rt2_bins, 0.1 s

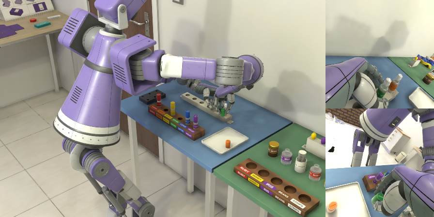R 393 -280 949, 0 0 -100, -62 78 0, 12, tips 15 35 124, 24 62 125, 6 61 124, -10 41 58. L 503 -137 868, -32 -78 -53, -92 38 0, 34, tips 15 -22 124, 24 -71 126, 6 -72 126, -10 -40 66. Base. Camera -742 -1316 1868, 53 68 -51, 78 -63 -3

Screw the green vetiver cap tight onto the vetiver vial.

0 139 142 128 128 128 131 255 128 128 128 128 128 128 128 128 128 128 128 128 128 128 128 128 128 128 164 128 128 128 128 128 128 128 128 128 128 128 128 128 128 128
